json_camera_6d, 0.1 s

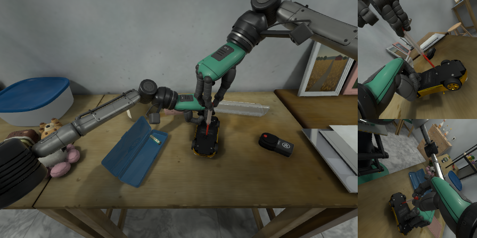R 84 -40 399, 0 75 67, -91 27 -30, 3, tips 15 38 125, 24 55 125, 7 56 125, -10 43 56, -22 42 51. L 94 15 531, 49 63 60, -87 38 32, 0, tips 21 -44 80, 17 -51 125, 6 -44 74, -10 -40 66, -22 -38 60. Base. Head 5 25. Camera 418, -2 -75 -67
{"right": {"position": [0.084, -0.040, 0.399], "rotation": [0.408, 0.608, -0.681, -0.913, 0.272, -0.304], "gripper": 0.003, "thumb": [0.015, 0.038, 0.125], "index": [0.024, 0.055, 0.125], "middle": [0.007, 0.056, 0.125], "ring": [-0.010, 0.043, 0.056], "little": [-0.022, 0.042, 0.051]}, "left": {"position": [0.094, 0.015, 0.531], "rotation": [0.031, 0.680, -0.733, -0.869, 0.381, 0.316], "gripper": 0.000, "thumb": [0.021, -0.044, 0.080], "index": [0.017, -0.051, 0.125], "middle": [0.006, -0.044, 0.074], "ring": [-0.010, -0.040, 0.066], "little": [-0.022, -0.038, 0.060]}, "base": [0.000, 0.000, 0.000], "head": [0.081, 0.429]}

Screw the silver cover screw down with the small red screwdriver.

{"right": {"position": [0.085, -0.041, 0.401], "rotation": [0.416, 0.605, -0.678, -0.909, 0.277, -0.310], "gripper": 0.000, "thumb": [0.017, 0.049, 0.121], "index": [0.022, 0.048, 0.122], "middle": [0.007, 0.052, 0.123], "ring": [-0.011, 0.042, 0.056], "little": [-0.021, 0.041, 0.052]}, "left": {"position": [0.094, 0.016, 0.532], "rotation": [0.031, 0.680, -0.732, -0.870, 0.379, 0.315], "gripper": 0.000, "thumb": [0.021, -0.044, 0.080], "index": [0.016, -0.054, 0.125], "middle": [0.006, -0.044, 0.074], "ring": [-0.010, -0.040, 0.067], "little": [-0.022, -0.038, 0.060]}, "base": [0.000, 0.000, 0.000], "head": [0.078, 0.429]}
